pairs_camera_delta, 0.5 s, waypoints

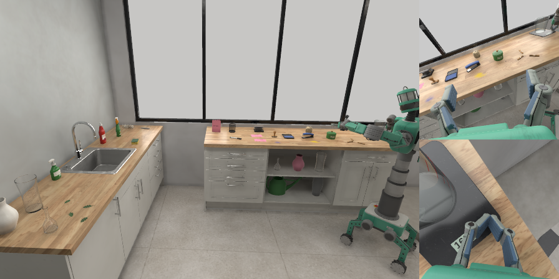R 2080 -65 2815, 30 76 57, 66 27 -71, 0. L 1198 -127 2237, 24 -3 97, 96 14 -23, 116. Base. Camera 1874, 1 -94 -35

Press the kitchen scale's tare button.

R: position x=+0 y=+12 z=+4 rotation rx=+0.1 ry=-0.1 rz=+0.1 grip=+1 | L: position x=+0 y=+0 z=+0 | base forward=+0 left=+0 turn_left=+0.0
